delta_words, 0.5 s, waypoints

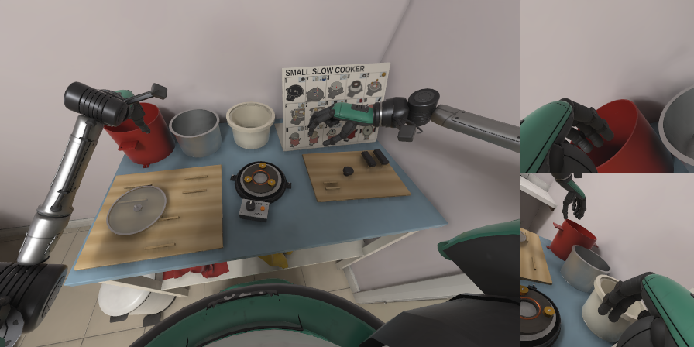R 178 331 402, -45 88 12, -79 -46 40, 40, tips 15 19 124, 24 74 125, 6 75 126, -10 40 66, -22 39 59. L -344 309 439, -13 93 34, 48 36 -80, 48, tips 15 -16 124, 21 -78 126, 4 -79 125, -13 -79 122, -28 -81 109. Base. Head -9 48. Camera 515, 1 78 62, 100 -1 0

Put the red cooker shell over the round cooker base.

R right 81 up 39 away 10 tipaway 7 ccw 20 tipleft 7 close 1t500500500i500501500m500500500r500500500l500500500 L left 28 down 2 away 49 tipnear 5 ccw 28 open 1t500500500i500500500m500500500r500500500l500500500 B500500500
